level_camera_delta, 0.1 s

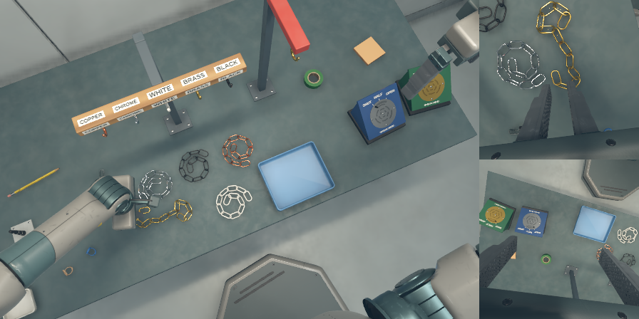R 350 628 323, 0 100 0, -86 -1 -52, 128. L -293 1079 139, -2 100 2, 11 2 -99, 25. Camera 1984, -1 97 25, 100 1 0

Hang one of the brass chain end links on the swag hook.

R508500502500500500500 L491539510498487499500
